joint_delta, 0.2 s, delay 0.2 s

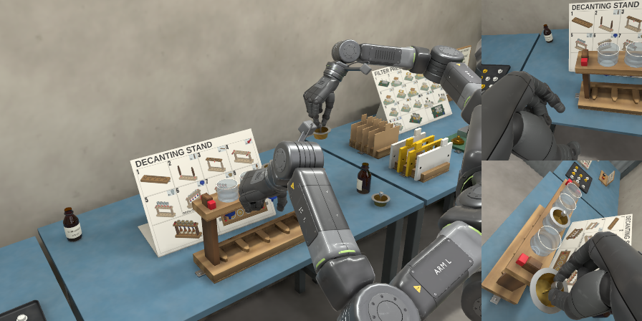R joints 111 61 -97 94 118 -67 -29, 480 -260 337, 0 0 -100, 50 86 0, 1, tips 15 35 124, 16 57 126, 6 45 63, -10 42 56, -22 42 51. L joints 70 68 -45 120 82 -74 57, 439 232 348, 0 -42 -91, -100 0 0, 26, tips 15 -18 124, 15 -75 126, 6 -43 74, -10 -41 66, -22 -39 59. Torso joints 337. Base. Camera 72 1050 910, 41 -79 -45, -90 -44 -4

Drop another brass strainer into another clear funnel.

R479363501459467557588499t502514495i503485495m500500500r500500500l500500500 L498501500500499502500499t500500500i501500500m500500500r500500500l500500500 T501 B500500500
